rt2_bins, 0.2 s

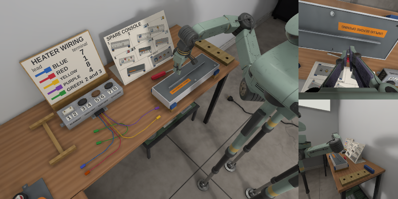R 568 183 143, 13 2 -99, -33 94 -3, 5. Base. Camera -41 705 960, 51 -28 -81, -51 -86 -2

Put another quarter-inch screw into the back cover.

0 104 154 128 122 136 190 255 128 128 128
